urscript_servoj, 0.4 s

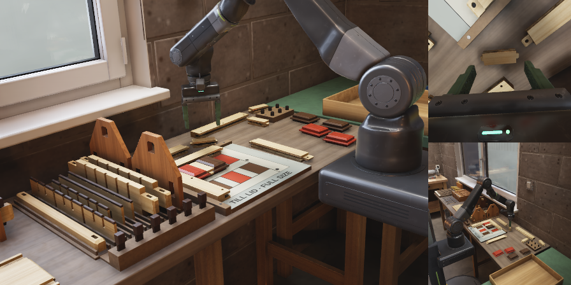R joints -9 55 71 0 54 -135, 653 25 875, 0 0 -100, 60 80 0, 85. Torso joints 484. Base. Camera -434 1043 1359, 67 -66 -35, -71 -70 -6
servoj([-0.1531, 0.9646, 1.2326, -0.0035, 0.9409, -2.3476])
rq_move(58)
set_torso([0.484])
set_base([0.000, 0.000, 0.0000])

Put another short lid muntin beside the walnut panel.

servoj([-0.1517, 1.0332, 1.2321, 0.0056, 0.8779, -2.3544])
